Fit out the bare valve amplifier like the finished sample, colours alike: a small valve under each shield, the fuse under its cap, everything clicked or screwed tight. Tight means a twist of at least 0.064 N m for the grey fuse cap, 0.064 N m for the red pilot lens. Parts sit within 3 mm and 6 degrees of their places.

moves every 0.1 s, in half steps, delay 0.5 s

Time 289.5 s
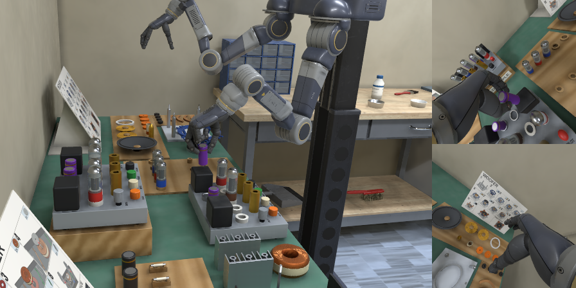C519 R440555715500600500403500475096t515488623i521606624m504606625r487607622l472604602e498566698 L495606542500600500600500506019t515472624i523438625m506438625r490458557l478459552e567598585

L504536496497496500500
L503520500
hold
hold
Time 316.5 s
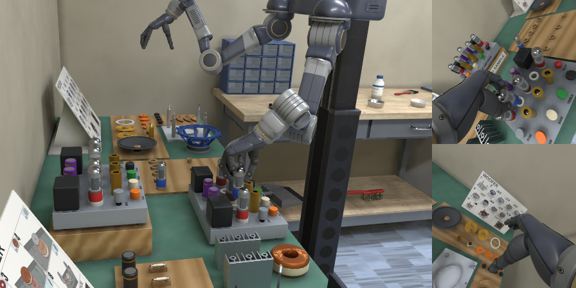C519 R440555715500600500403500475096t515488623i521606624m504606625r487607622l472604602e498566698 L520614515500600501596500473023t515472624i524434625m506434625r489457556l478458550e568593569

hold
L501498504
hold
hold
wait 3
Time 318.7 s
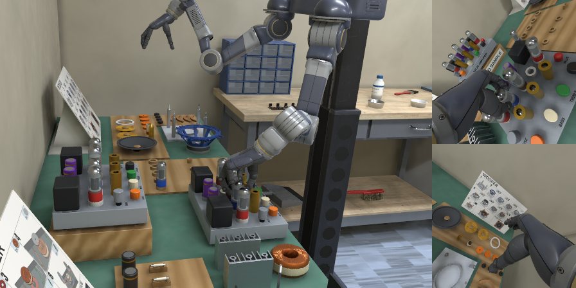C519 R440555716500600500403500475096t515488623i521606624m504606625r487607622l472604602e498566698 L520623515497600499596503473022t515472624i524435625m505434624r489457556l478458550e570595573

L503502503500500500500
hold
Lt502475491i498513496m500511496
L503500503500502500500t501491498i499504499m500504499
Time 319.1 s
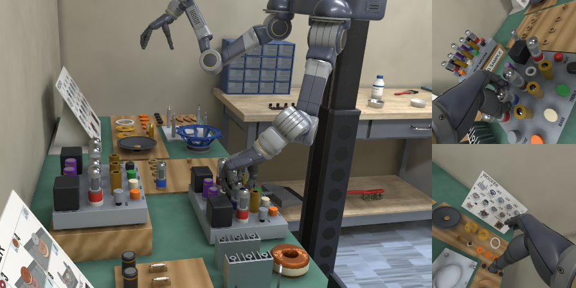C519 R440556715500600500403500475096t515488623i521606624m504606625r487607622l472604602e498566698 L520623515498600500596502473022t515471624i524434625m505434624r489457556l478458550e570595572

L503498503500504500500t500501500i500499500m500499500
L504498502501502499500t500502500i500498500m500498500
L504496502500498500500t500503500i500497500m500497500
L503476503t500504500i500496500m500496500
L500450503500498500500t500507500i499494500m501493500r500502504l500501504
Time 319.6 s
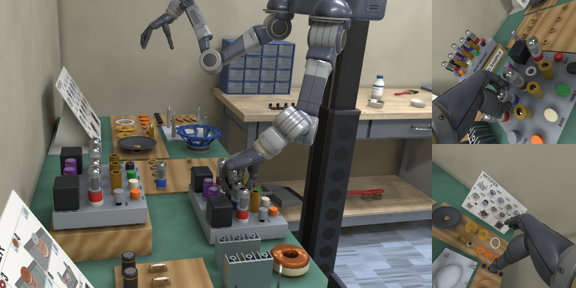C519 R440555715500600500403500475096t515488623i521606624m504606625r487607622l472604602e498566698 L520623515497600499596502473022t515471624i524434625m505434624r489457556l478458550e570595573

L494424505i499496500m501495500r500501504l500501503
L485410513t500504500i499497500r500502507l501502506
L464424535500498500500t500502500l501501502
L444446554501494499500i500499500r500500504l500500502
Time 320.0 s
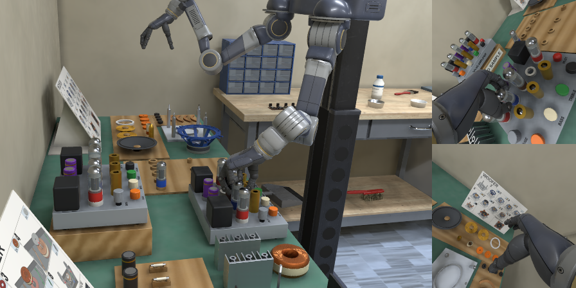C519 R440555715500600500403500475096t515488623i521606624m504606625r487607622l472604602e498566698 L520623515498600500596502472028t515474624i525431625m505431625r489457556l478458550e570595572

L432474568501494499500r500500502l500500502
L426494570500494500500r500500502
L424504571500492500500
L424504571500492500500r500500502l501500502
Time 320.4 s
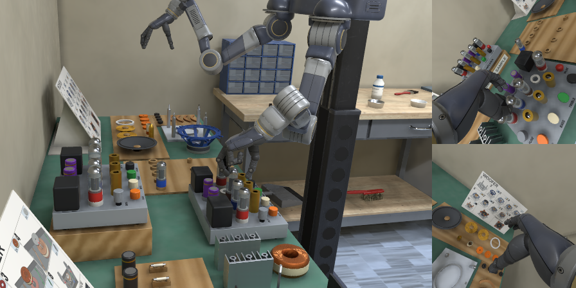C519 R440555715500600500403500475096t515488623i521606624m504606625r487607622l472604602e498566698 L518608517498600500596502473040t515480624i524426625m506425625r490459560l478460554e567592569

L424504571500494500500
L424506571500494500500
L426506570500494500500
L427508569500494500500
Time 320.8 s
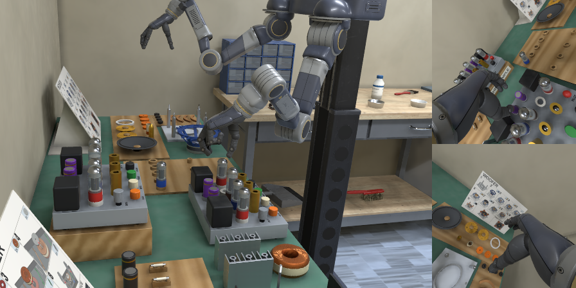C519 R440555715500600500403500475096t515488623i521606624m504606625r487607622l472604602e498566698 L504601530498600500597501478041t515481624i524425625m506425625r490460564l478460557e563593574

L432514565500494500500
L441520557500494500500
L452526546500494500500
L463532536
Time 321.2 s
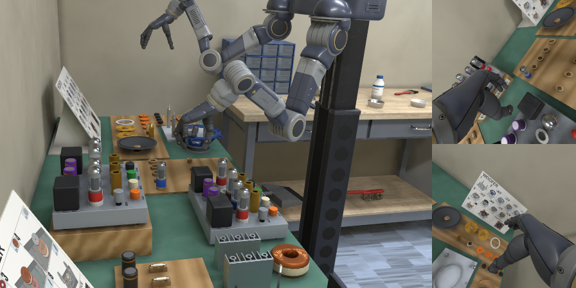C519 R440555715500600500403500475096t515488623i521606624m504606625r487607622l472604602e498566698 L486602546499600500599501483041t515481624i524425625m506425625r490460566l479460559e559594580

L473542527
L481548520500498503500
L490546512
L497540506
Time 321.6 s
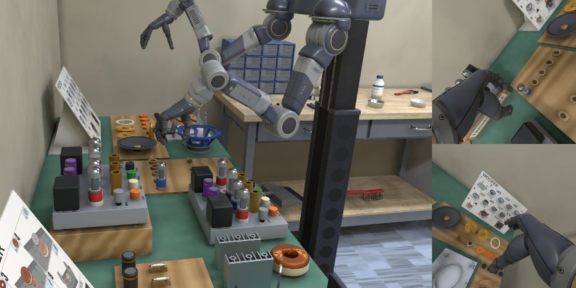C519 R440555715500600500403500475096t515488623i521606624m504606625r487607622l472604602e498566698 L471606560501600500599499488041t515481624i524425625m506425625r490460566l479460559e555593584

L500522503500500500500
hold
hold
hold
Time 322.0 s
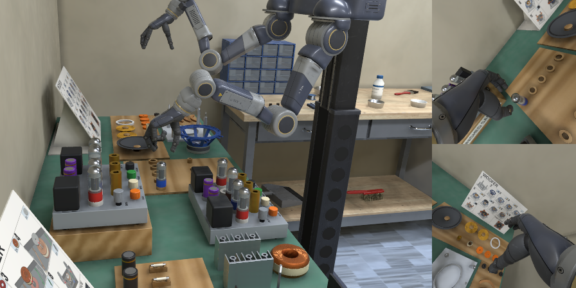C519 R440555715500600500403500475096t515488623i521606624m504606625r487607622l472604602e498566698 L464615566500600500599500490041t515481624i524425625m506425625r490460566l479460559e555594587

hold
hold
L503498497
hold
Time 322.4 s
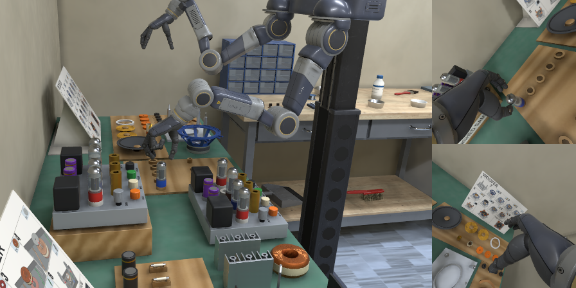C519 R440555715500600500403500475096t515488623i521606624m504606625r487607622l472604602e498566698 L463620567500600500599500490041t515481624i524425625m506425625r490460566l479460559e557595588

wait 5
L503508500
L501520499
L501530499
L503534500t500496500i500504500m500503500
L503532500t500495500i500505500m500504500
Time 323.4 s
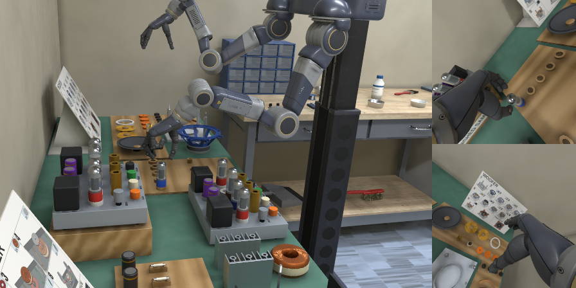C519 R440555715500600500403500475096t515488623i521606624m504606625r487607622l472604602e498566698 L463620567500600500599500490041t515481624i524425625m506425625r490460566l479460559e557594588

L501528501i500505500
L501516501t500496500i500505500m500504500
L503504500t500497500i500505500m500504500
Lt500497500i500505500m500504500
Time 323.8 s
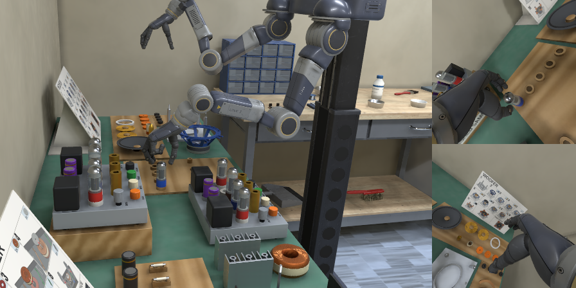C519 R440555715500600500403500475096t515488623i521606624m504606625r487607622l472604602e498566698 L463625567500600500599500490041t515481624i524425625m506425625r490460566l479460559e557595588

Lt500496500i500501500m500504501
Lt500501500m500504501
Lt500499500i500502500m500499500
L503498500t501487497i499509498m500505497r500500498l500500499
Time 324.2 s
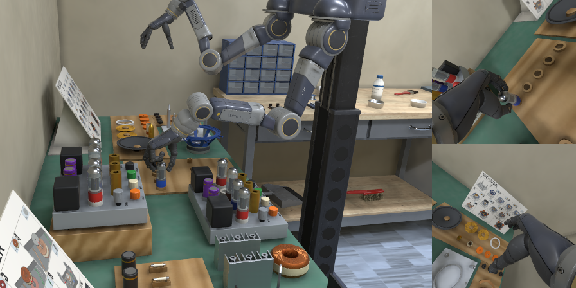C519 R440555715500600500403500475096t515488623i521606624m504606625r487607622l472604602e498566698 L463630567500600500599500490030t515476624i524432625m506430625r490460566l479460559e559596589

L503484500t502476493i498512497m500509496r500500497l500500497
L503466500t503475492i498512496m500511496
L507444496t503476492i498514496r500500497l501499498
L515428492t503476492m499512495r500500497l501499498
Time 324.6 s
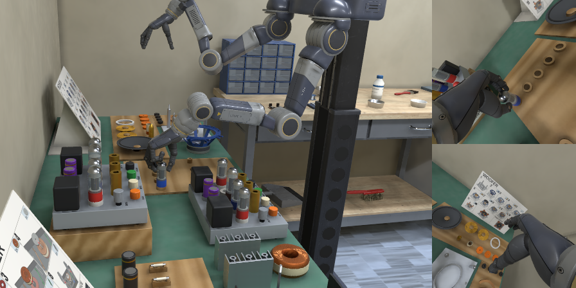C519 R440555715500600500403500475096t515488623i521606624m504606625r487607622l472604602e498566698 L463630567500600500599500490027t515476625i524433626m506434626r490460566l479460559e559596589

L532420485t503474491i498515495l501499498
L548420475t504471489i498517494m499514494r500500497l500500498
L564430466t504468487i497518493m500515494l500500498
L575442461r500499497l500500498
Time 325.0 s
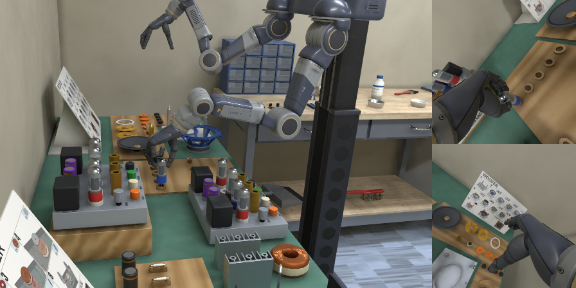C519 R440555715500600500403500475096t515488623i521606624m504606625r487607622l472604602e498566698 L463626567500600500599500490023t514472624i524435626m506434625r490460564l478460557e558595589

L584456459r500499497l500499498
L586466457t505468487l500499498
L587470456
L589472455r500499499
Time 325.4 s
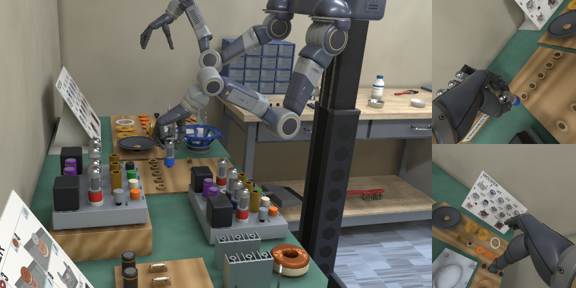C519 R440555715500600500403500475096t515488623i521606624m504606625r487607622l472604602e498566698 L471608563500600500600500490022t514472624i525435625m506434625r490460560l479459554e557595587

L586476455
L583484457
L568504465r500499499
L552522474
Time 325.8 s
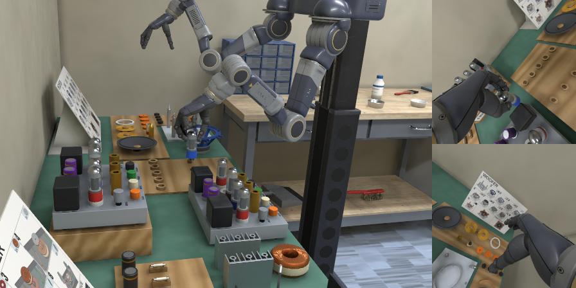C519 R440555715500600500403500475096t515488623i521606624m504606625r487607622l472604602e498566698 L489599553500600500600500490022t514472624i524435625m506434625r490459557l478458552e561596584

L536540483
L520550490
L510556496
L504556499
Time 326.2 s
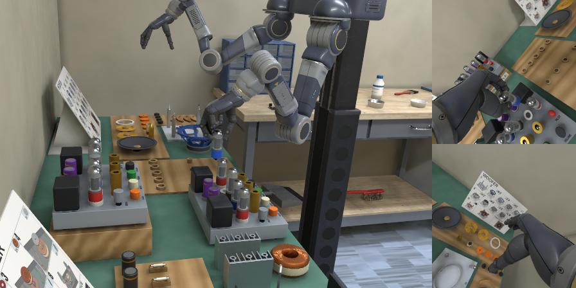C519 R440555715500600500403500475096t515488623i521606624m504606625r487607622l472604602e498566698 L507595544500600500600500490022t515472624i524435625m506434625r490458557l478458551e565596582

L503550500
L501538501
L501520501
hold
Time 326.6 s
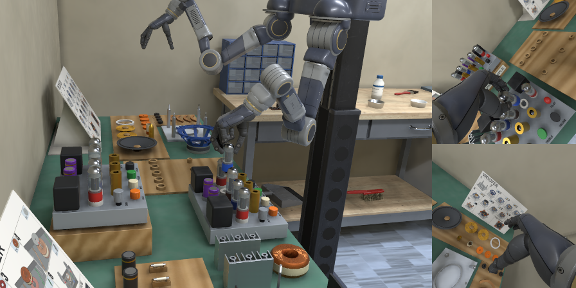C519 R440555715500600500403500475096t515488623i521606624m504606625r487607622l472604602e498566698 L513605540500600500599500490022t515472624i524435625m506434625r490457556l478458551e571599585

hold
hold
hold
hold
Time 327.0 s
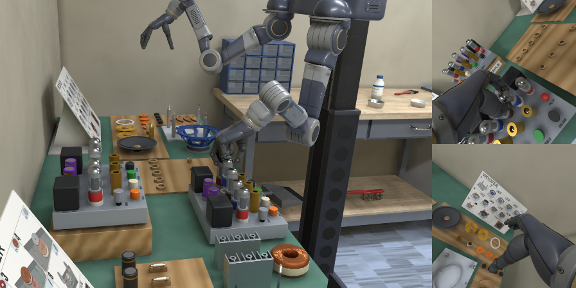C519 R440555715500600500403500475096t515488623i521606624m504606625r487607622l472604602e498566698 L513615540500600500599500490022t515472624i524435625m506434625r490457556l478458551e575601589

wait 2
L503502503
L501506504
L501512504
L501520501
L501524501
L503524503
L506530503
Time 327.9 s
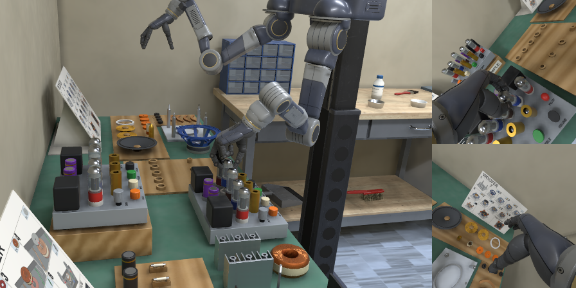C519 R440555715500600500403500475096t515488623i521606624m504606625r487607622l472604602e498566698 L513615540500600500599500490022t515472624i524435625m506434625r490457556l478458551e576601590

L506536503
L504534502
L504526502
L504514502
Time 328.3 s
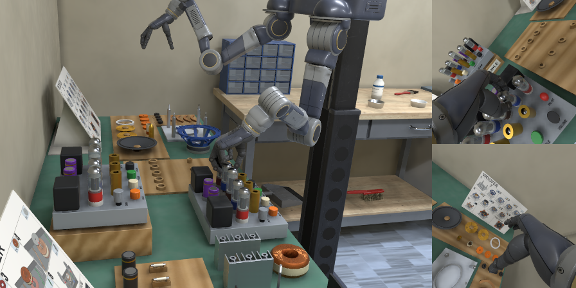C519 R440555715500600500403500475096t515488623i521606624m504606625r487607622l472604602e498566698 L513619541500600500599500490022t515472624i524435625m506434625r490457556l478458551e577601591

L504504502
L504504502
hold
hold
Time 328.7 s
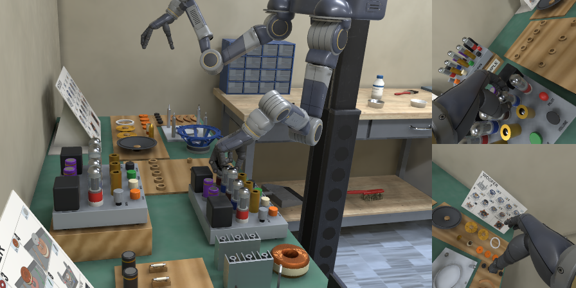C519 R440555716500600500403500475096t515488623i521606624m504606625r487607622l472604602e498566698 L513621541499600499600501490022t514472624i524436625m506435624r490457556l478458551e578601593

hold
L504502502501502499500t503475491i498513496m500511496
L504498502t501491498i499504499m500504499
Lt500501500i500499500m500499500
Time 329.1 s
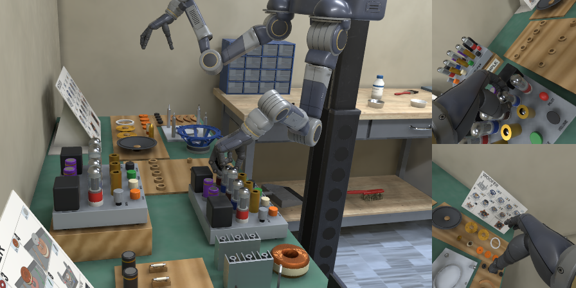C519 R440556715500600500403500475096t515488623i521606624m504606625r487607622l472604602e498566698 L513620541500600500599500490022t515473624i524436625m506435624r490457556l478458551e577601592

L504496502500498500500t500502500i500498500m500498500
L504476502t500503500i500497500m500497500
L504454502t500504500i500497500m500497500
L510430499500498500500t500506500i500494500m500493500r500500503l501502502
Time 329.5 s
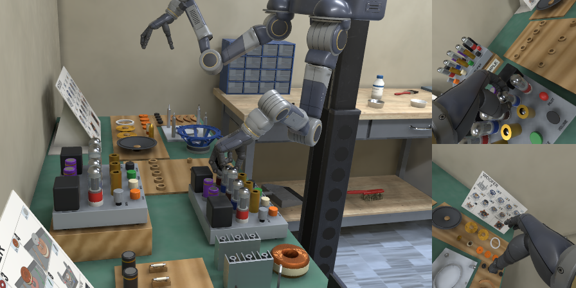C519 R440555715500600500403500475096t515488623i521606624m504606625r487607622l472604602e498566698 L513620541500600500599500489022t515472624i524436625m506435624r490457556l478458551e577601592

L523420495500496500500t500504500r500501504l501503503
L552434488500490500500t500511500i500489500m500488500l500502505
L580454484500482500500t500517500i500482500m500483500r500502505
L594468482501480499500t500524500i500476500m500477500r500501505
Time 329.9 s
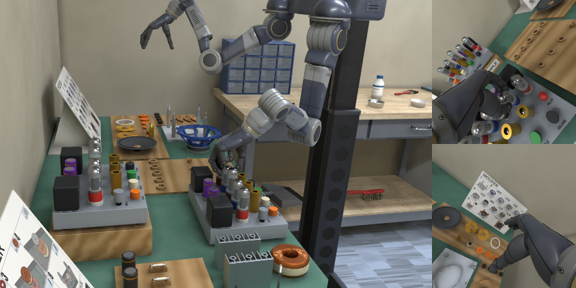C519 R440555715500600500403500475096t515488623i521606624m504606625r487607622l472604602e498566698 L513618541500600500600500490028t515475624i524433625m506431625r490457556l478458551e577601591

L593472483501482499500t501525499i499478500m500477501r500501505l501500502
L579476485500484500500m500484500r500500502e522500488
L563482486500486500500i500492499r500500502l501500502e542502481
L554486488500488500500l500500502e556500479
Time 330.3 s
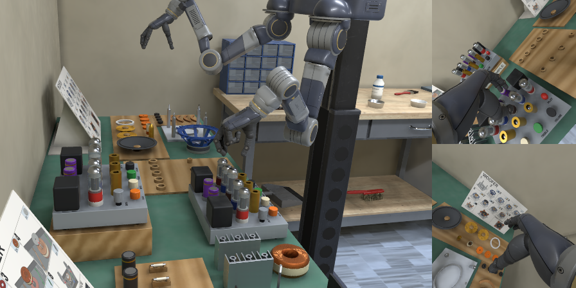C519 R440555715500600500403500475096t515488623i521606624m504606625r487607622l472604602e498566698 L519603540500600499600500494042t515481624i524425625m506423625r490458560l479461554e573600587

L556484490500488500500e560498480
L561482487500488500500e563494480
L564482488500488500500e563492483
L556484490501488499500e554492488
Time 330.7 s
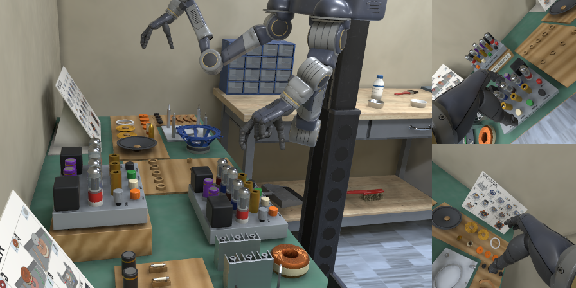C519 R440555715500600500403500475096t515488623i521606624m504606625r487607622l472604602e498566698 L538597536500600500600500509096t515510623i523398625m506396626r490460565l479461557e577600585

L544488492501490499500e540492491
L529492496500494500500e523496495
hold
hold
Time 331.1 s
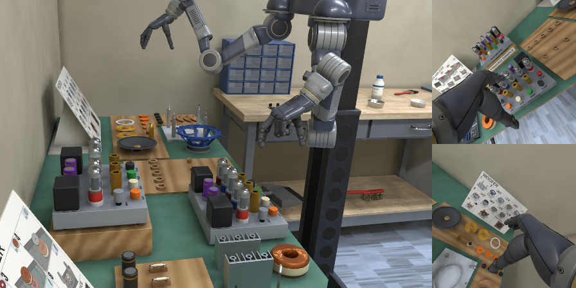C519 R440555715500600500403500475096t515488623i521606624m504606625r487607622l472604602e498566698 L550593533500600499598500518096t516512623i524396625m506393625r490460566l479461559e590600581

hold
hold
hold
hold
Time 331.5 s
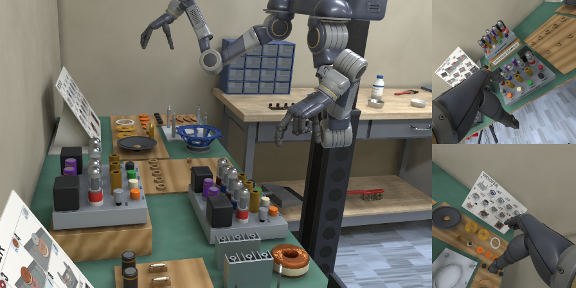C519 R440555715500600500403500475096t515488623i521606624m504606625r487607622l472604602e498566698 L560591532500600500597500525096t516512623i524396625m506393625r490460566l479461559e599599580

hold
hold
hold
hold
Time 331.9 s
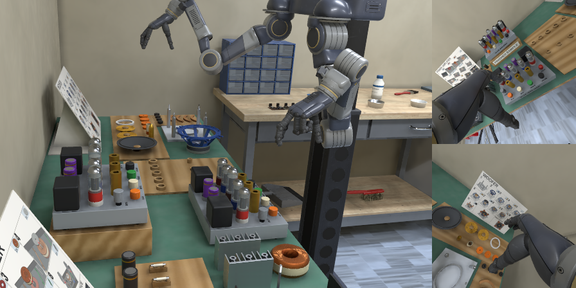C519 R440555715500600500403500475096t515488623i521606624m504606625r487607622l472604602e498566698 L560591531500600500597500525096t516512623i524396625m506393625r490460566l479461559e599599580

hold
hold
hold
hold
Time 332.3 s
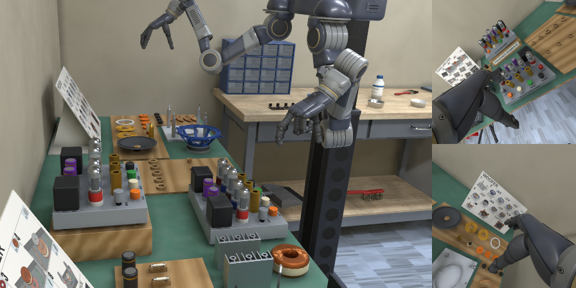C519 R440555715500600500403500475096t515488623i521606624m504606625r487607622l472604602e498566698 L560591531500600500597500525096t516512623i524396625m506393625r490460566l479461559e599599580

hold
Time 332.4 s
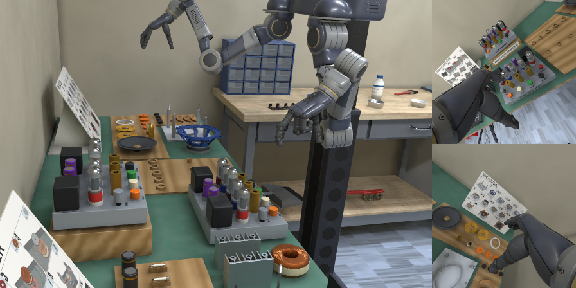C519 R440555715500600500403500475096t515488623i521606624m504606625r487607622l472604602e498566698 L560591531500600500597500525096t516512623i524396625m506393625r490460566l479461559e599599580

hold
hold
hold
hold
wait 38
done
